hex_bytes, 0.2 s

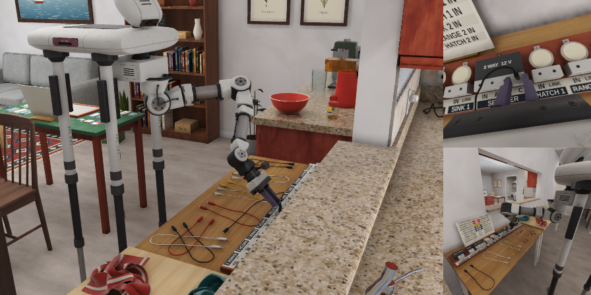R 199 765 1545, 64 70 -32, -44 -1 -90, 24. Base. Camera 1564, 0 33 94, 100 1 0

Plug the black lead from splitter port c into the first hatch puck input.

80083071C7FB6DD68BC90800800800
